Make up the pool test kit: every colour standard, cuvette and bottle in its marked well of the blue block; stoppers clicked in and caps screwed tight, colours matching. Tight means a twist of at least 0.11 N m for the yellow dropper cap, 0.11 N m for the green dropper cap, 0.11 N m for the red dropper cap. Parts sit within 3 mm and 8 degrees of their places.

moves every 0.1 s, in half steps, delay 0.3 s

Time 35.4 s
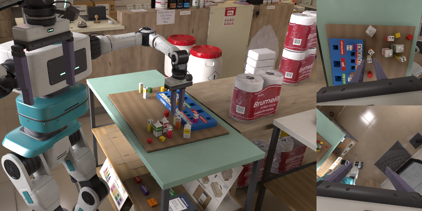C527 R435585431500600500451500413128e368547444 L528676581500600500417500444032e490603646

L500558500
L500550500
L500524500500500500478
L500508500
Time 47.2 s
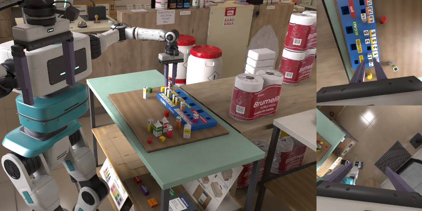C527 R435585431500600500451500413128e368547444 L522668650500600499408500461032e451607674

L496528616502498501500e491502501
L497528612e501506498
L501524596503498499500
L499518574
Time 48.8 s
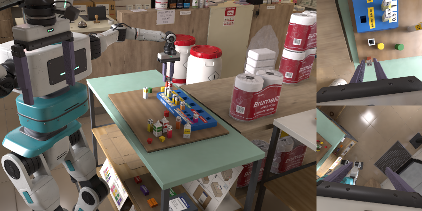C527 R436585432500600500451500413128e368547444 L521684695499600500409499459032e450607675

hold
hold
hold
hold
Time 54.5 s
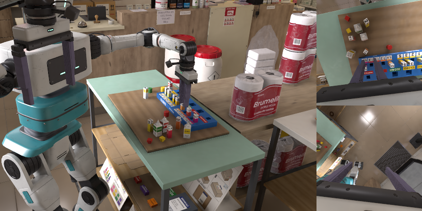C527 R435585431500600500451500413128e367547444 L534665576500600500459500591032e494603640

L470546453
L487536478
L496516492
L500504500
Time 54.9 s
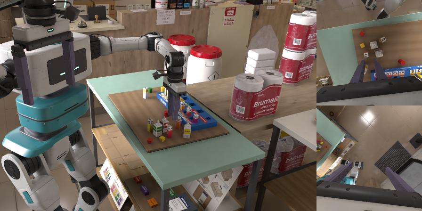C527 R435585431500600500451500413128e368547444 L521671555500600500457500590032e500606627

hold
hold
L500532500
L500558500
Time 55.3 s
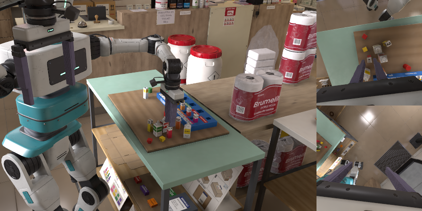C527 R436585431500600500451500413128e368547444 L519676552500600500457500590032e500608625

L500548500
L500524500500498500478
hold
L500502500
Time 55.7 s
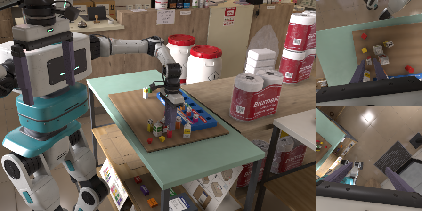C527 R435585431500600500451500413128e368547444 L519682552500600500457500590032e500610625

hold
hold
hold
L501496503500498500500
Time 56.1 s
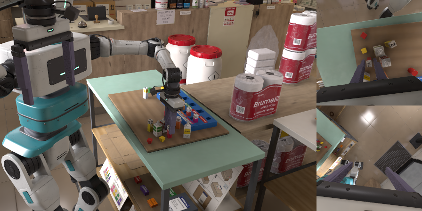C527 R435585431500600500451500413128e368547444 L519685552500600500456500590022e500611625

L506470506500482500492
L514442514500462500500e497470514
L530428534500438500500
L546428555500416500500
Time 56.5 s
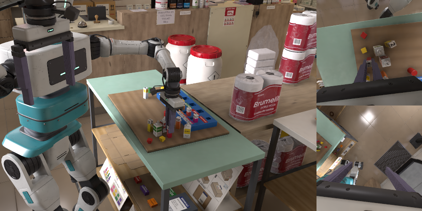C527 R436585431500600500451500413128e368547444 L519684553499600500454500589017e500611625

L559440571500406500500
L567452578500406500500
L570462581500406500500
L570472581502408501500
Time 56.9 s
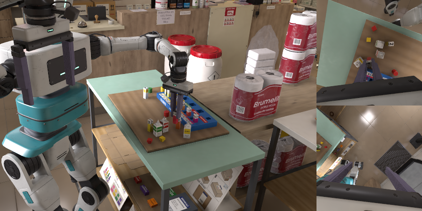C527 R435585431500600500451500413128e368547444 L527669562500600499415501553017e498605631

L561500571502418501500
L550530556503434499500
L529558532501462498500
L509570510501488498500e498514506
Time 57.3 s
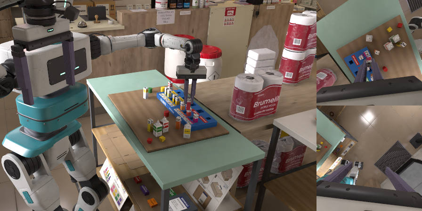C527 R435585431500600500451500413128e368547444 L541662578499600499400499492017e495603637

L499556502
L498530499
L500512500
hold
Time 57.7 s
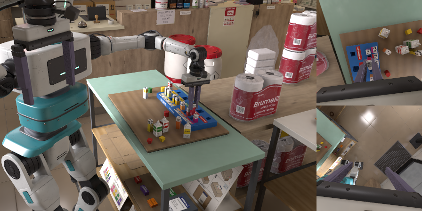C527 R436585431500600500451500413128e368547444 L548674586500600500408500461017e494606639

hold
hold
L500504500
L500510500
L500518500
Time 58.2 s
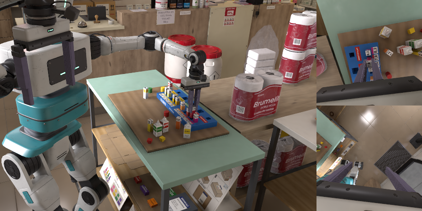C527 R435585431500600500451500413128e367547444 L548677586500600500408500461017e494607639

L500524500
L500526500
L500522500
L500512500
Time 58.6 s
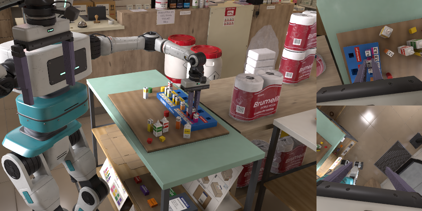C527 R435585431500600500451500413128e367547444 L548680586500600500408500461017e494608639

hold
hold
L500502500500500500515
hold
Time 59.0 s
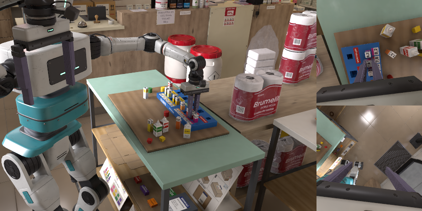C527 R435585431500600500451500413128e368547444 L548683586500600500408500461017e494609638

hold
hold
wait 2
L500484500
L500456500
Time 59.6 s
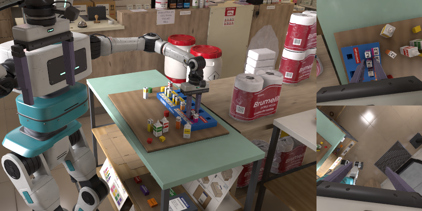C527 R436585431500600500451500413128e367547444 L548684586500600500408500461032e494609638

L497432497500494500500
L493416495500486500500
L480436486500464500500
L460484470499436502500
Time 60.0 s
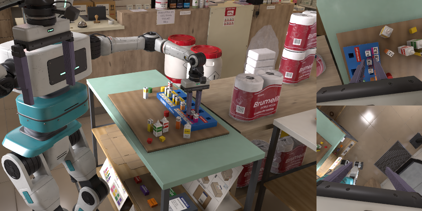C527 R436585431500600500451500413128e368547444 L548677586500600500408500460032e494608639

L446522461499420502500
L445536459502414501500e502506501
L450534463500428500500e504502495
L459526468499456502500
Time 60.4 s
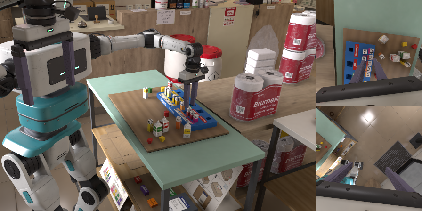C527 R435585431500600500451500413128e368547444 L541668581500600499428500431032e494605640

L473518480499480502500
L488510491
L496502499500498500500
hold
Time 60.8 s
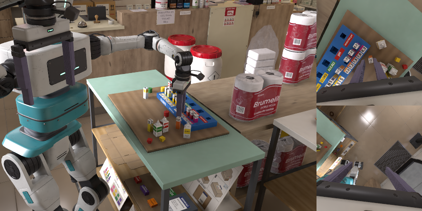C527 R435585431500600500451500413128e368547444 L531675573500600500465500406032e494606639

hold
L502532501
L502560501
L500550500
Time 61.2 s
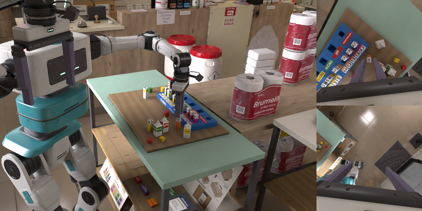C527 R435585431500600500451500413128e368547444 L530675573500600500467500406032e494606639

L500524500498502499478
hold
L500502500500500500500
L500500500
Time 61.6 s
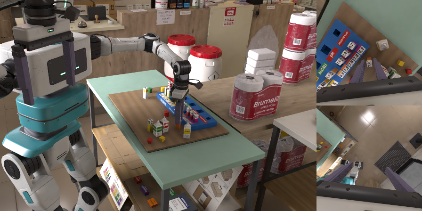C527 R436585431500600500451500413128e368547444 L530685573500600500467500406032e494609638

L500496500500502500500
L500472500500508500500
L501444503500518500492
L504420512500534500500
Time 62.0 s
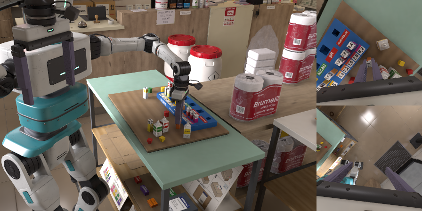C527 R435585431500600500451500413128e368547444 L530685573500600500466500406017e494610639

L510408525500546500500
L517414547500552500500
L526430569501554503500
L532460586501556503500
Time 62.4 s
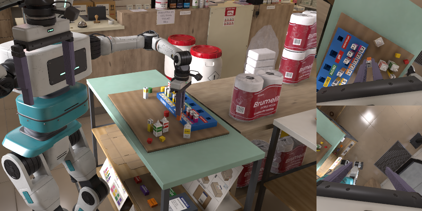C527 R435585431500600500451500413128e368547444 L531674574500600500452500412017e494606640

L536490594500554500500
L531528579501546498500
L521558554501534498500
L511572528503518499500
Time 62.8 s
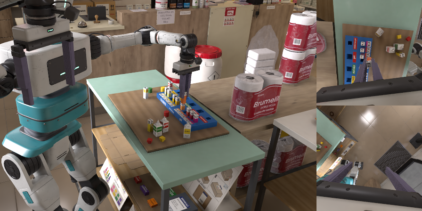C527 R435585431500600500451500413128e368547444 L537659591499600499418499443017e490603646

L503568510
L500548500
L500526500498500499500e501498503
L500512500
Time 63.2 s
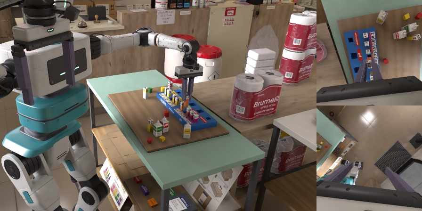C527 R436585431500600500451500413128e368547444 L541671601499600500408500461017e485606651

hold
hold
hold
L501504498
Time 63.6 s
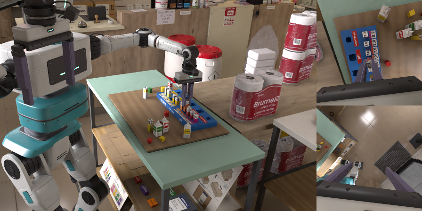C527 R435585431500600500451500413128e368547444 L541677601500600499408500461017e485606652

L501510498502500501500
L500518500
L500522500
L500524500
L500522500
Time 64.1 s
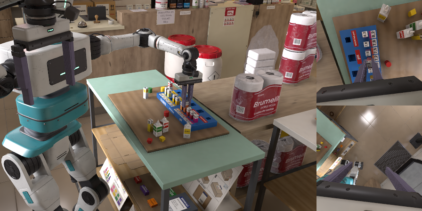C527 R435585431500600500451500413128e368547444 L541678601499600500408500461017e486607651

L500512500
hold
hold
L500502500500500500515
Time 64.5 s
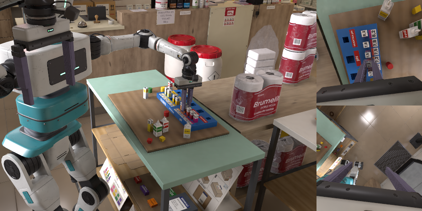C527 R436585431500600500451500413128e368547444 L541683601499600500408500461017e486608651

hold
hold
hold
hold
hold
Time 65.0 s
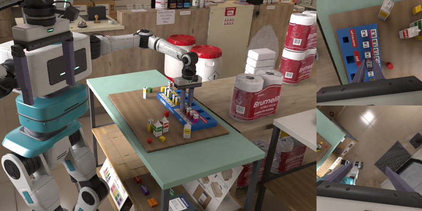C527 R435585431500600500451500413128e368547444 L541683601500600500408500461032e486608651

L500482500
L500454500
L495428496500492500500
L487416489500478500500
L473430475500456500493
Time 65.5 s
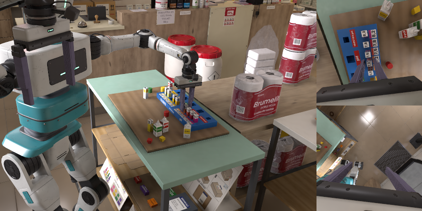C527 R436585431500600500451500413128e368547444 L541681601500600500408500461032e486608651

L451466459499430502500
L436492447499412502500
L431504443500408500500
L431506443500408500500e505496493
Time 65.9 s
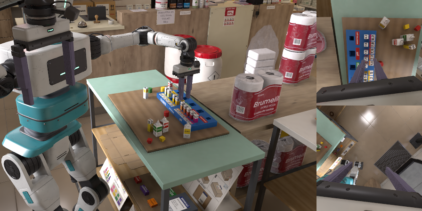C527 R435585431500600500451500413128e368547444 L536665597500600500421500439032e485605652

L433508444499406502500e509494488
L433510444499406502500e515498482
L431510443499406502500e518502479
L433510444499406502500e520502475
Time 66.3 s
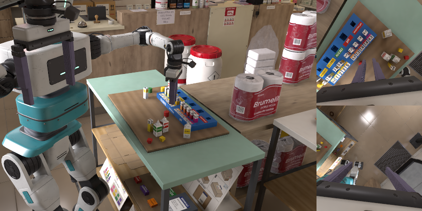C527 R435585431500600500451500413128e368547444 L521666585501600500479500402025e486604651

L433514446499408502500e522498470
L441518451499424502500
L453520459499452502500
L468518476499476502500
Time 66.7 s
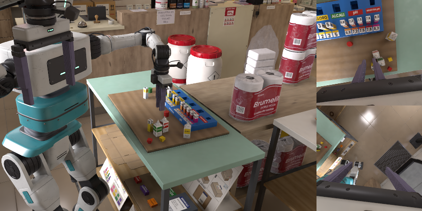C527 R435585431500600500451500413128e367547444 L506668572500600500548500412025e489604646

hold
L499502497
hold
L500500500500500500500
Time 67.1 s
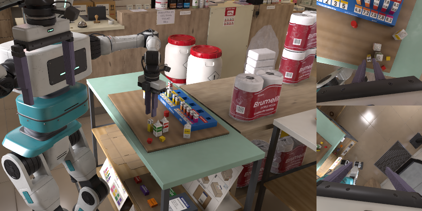C527 R435585431500600500451500413128e368547444 L497672565500600500573500432025e494605640

hold
hold
L499522502500498500500
L499546502
L499554502500498500500
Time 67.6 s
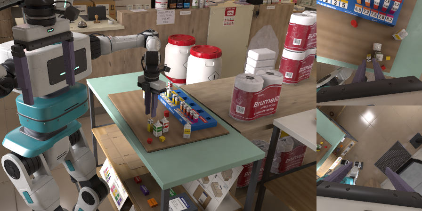C527 R435585431500600500451500413128e368547444 L497672565500600500573500432025e494605640

L500550500
L500536500
L500518500498500499485
L500506500
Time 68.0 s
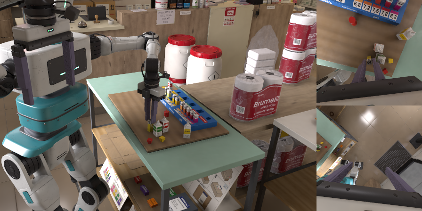C527 R436585431500600500451500413128e368547444 L497681565499600500574500433025e494608640

L500502500
hold
hold
hold
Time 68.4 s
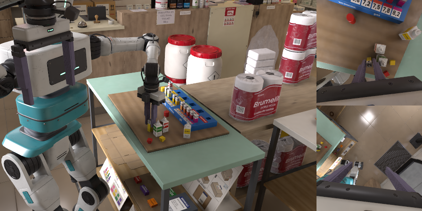C527 R435585431500600500451500413128e368547444 L497685565500600499574500433018e493610640

L501496503500502500492
L507474515500516500500
L515452535500534500500
L525444566500556500500
L533448595500576500500
L540456606500584500500
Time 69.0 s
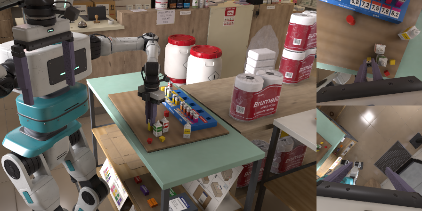C527 R436585431500600500451500413128e368547444 L498683567500600499571500429017e493609642

L542464607502584501500
L541466609503584499500
L541466609501584498500
L541466611501586498500
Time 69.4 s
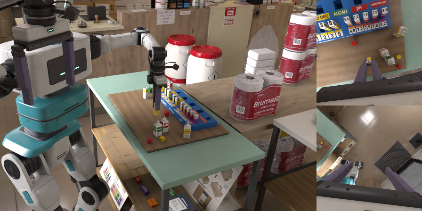C527 R435585432500600500451500413128e368547444 L505671585500600498525499403017e480606657

L542466613503588499500
L544468614503588499500
L544474612502586501500
Re500500500 L536506594502574501500e482508508
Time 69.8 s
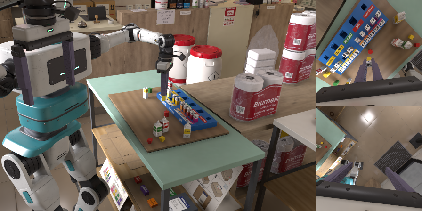C527 R435585431500600500451500413128e368547444 L513665606500600499470499405017e466605667

L527544572503558499500
L517570540503536499500
L505580515
L502562501501502498500
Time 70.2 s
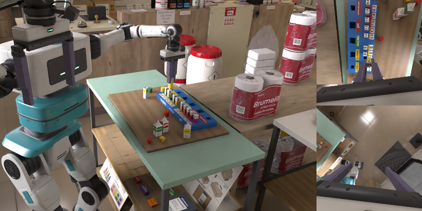C527 R435585431500600500451500413128e368547444 L523660633499600499415498447017e460605671

L501534498
L498514499
hold
hold
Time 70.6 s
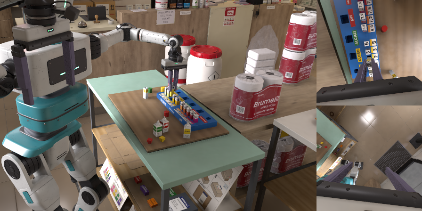C527 R436585431500600500451500413128e368547444 L525675639499600500408499461017e458606671

L503504499
L503510499
L501518498
L500524500
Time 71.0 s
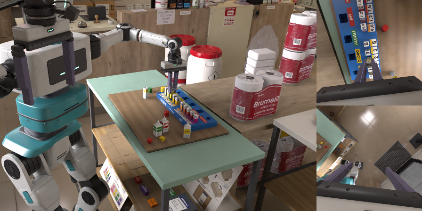C527 R435585431500600500451500413128e368547444 L525677639500600500408500461017e458606672

L500524500
L500520500
L500512500
hold
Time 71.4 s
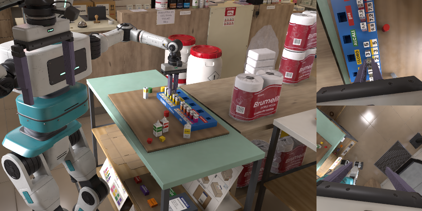C527 R435585431500600500451500413128e368547444 L525681638499600500408499461017e459605671

hold
hold
L500502500500500500515
hold
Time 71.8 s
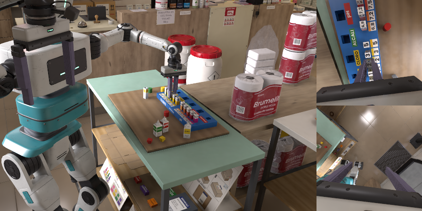C527 R435585431500600500451500413128e368547444 L525683638500600500408500461017e459605671

hold
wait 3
L500486500
L500460500
L497434501
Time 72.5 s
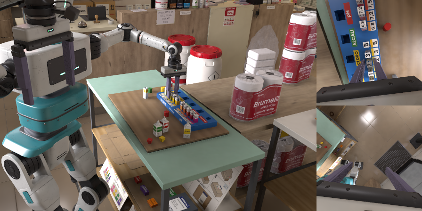C527 R435585431500600500451500413128e368547444 L525683638500600500408500461032e459605671

L490414503499496502500
L465426513499488502503e469506514
Re502502501 L430464530500476500500e432512524
L405496540500468500500e402510528
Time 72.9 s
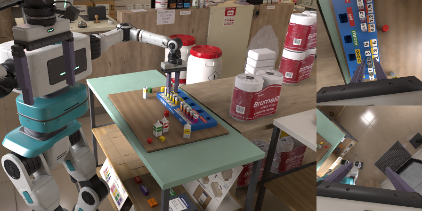C527 R435585431500600500451500413128e368547444 L525675638500600500408500461032e458605672

L398510541500466500500e392508522
L401520538499468502500e395510513
L410526535499470502500e398508505
L428532529499476502500e420504498
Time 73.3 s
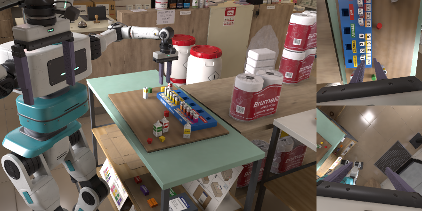C527 R436585432500600500451500413128e368547444 L512665644500600500416500447032e444607676

L453536519499488502500e448506496
L478530509499496502500e475504497
L492514504
hold
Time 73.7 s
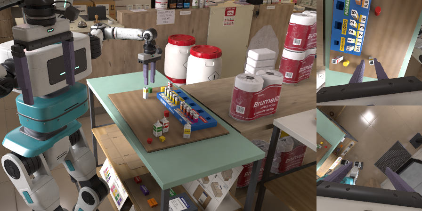C527 R435585431500600500451500413128e368547444 L494670651501600500428500430035e422609678

hold
hold
L500516500
L500534500
